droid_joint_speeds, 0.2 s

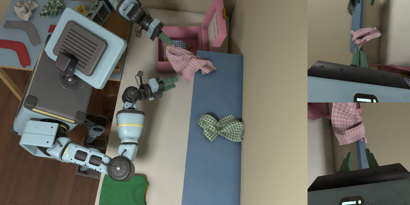R joints 123 19 -80 115 22 -68 -14, 560 82 1134, 84 52 -17, 15 8 99, 40. L joints 98 78 -39 129 76 -47 -62, 522 274 1165, 83 -48 -29, -24 15 -96, 2. Torso joints 367. Base. Camera 578 -639 2399, -7 43 -90, 99 13 -1

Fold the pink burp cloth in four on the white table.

[0.00, 0.00, 0.00, 0.00, 0.00, 0.00, 0.00, 0.64, 0.06, 0.00, 0.03, 0.14, -0.16, -0.19, 0.26, 1.00, 0.000, 0.000, 0.000, 0.00]
